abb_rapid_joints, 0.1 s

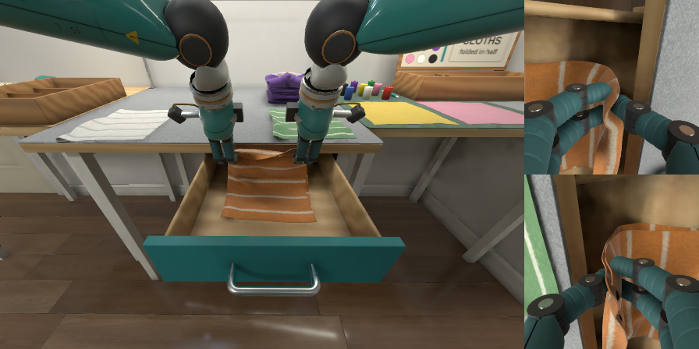R joints 89 45 -79 100 50 -73 -97, 561 -88 775, 43 -1 -90, -90 1 -43, 0, tips 0 -4 146, 12 7 146, -12 7 147. L joints 90 44 -81 99 -130 72 83, 566 74 774, 44 0 -90, 90 0 44, 0, tips 0 7 143, 12 -9 145, -12 -8 146. Torso joints 426. Base. Head 0 35. Camera 190 0 977, 82 0 -57, 0 -100 0
T_ROB_R: MoveAbsJ [88.5,45.4,-79.4,100.4,49.7,-73.4,-97.4], vmax, fine, tool0;
T_ROB_R: g_MoveTo 0.0;
T_ROB_R: Set_thumb [0.0,-4.5,146.1];
T_ROB_R: Set_index [11.5,7.1,146.1];
T_ROB_R: Set_middle [-11.5,7.5,147.3];
T_ROB_L: MoveAbsJ [90.3,43.7,-81.4,98.7,-130.3,71.6,83.4], vmax, fine, tool0;
T_ROB_L: g_MoveTo 0.0;
T_ROB_L: Set_thumb [0.0,7.1,143.4];
T_ROB_L: Set_index [11.5,-8.9,145.2];
T_ROB_L: Set_middle [-11.5,-8.1,145.7];
Set_torso [426.5];
Set_base [0.0,0.0,0.0];
Set_head [0.0,35.1];

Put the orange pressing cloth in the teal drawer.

T_ROB_R: MoveAbsJ [88.0,45.5,-79.7,101.4,48.4,-73.6,-96.2], vmax, fine, tool0;
T_ROB_R: Set_thumb [0.0,13.8,135.8];
T_ROB_R: Set_index [11.5,-4.9,140.6];
T_ROB_R: Set_middle [-11.5,-7.3,140.0];
T_ROB_L: MoveAbsJ [89.7,43.8,-81.7,99.8,-131.6,71.8,84.6], vmax, fine, tool0;
T_ROB_L: g_MoveTo 0.1;
T_ROB_L: Set_thumb [0.0,-4.7,137.5];
T_ROB_L: Set_index [11.5,-0.2,141.7];
T_ROB_L: Set_middle [-11.5,1.8,141.6];
